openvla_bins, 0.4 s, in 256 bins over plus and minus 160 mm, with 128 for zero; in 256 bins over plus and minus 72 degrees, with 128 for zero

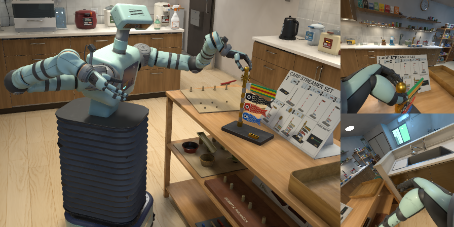R -163 -85 1188, 84 25 48, 28 57 -78, 81, tips 13 -10 103, 18 89 104, 3 90 105. L 349 -206 1607, 30 88 -37, -90 14 -40, 24, tips 13 -20 105, 20 -56 106, 5 -57 105. Base. Camera 732, 3 -92 -39

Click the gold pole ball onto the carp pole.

128 128 128 128 128 128 255 128 128 128 128 128 128 128 128 128 128 128 128 128 128 128 16 128 126 128 127 129 127 128 131 128 128 128 128
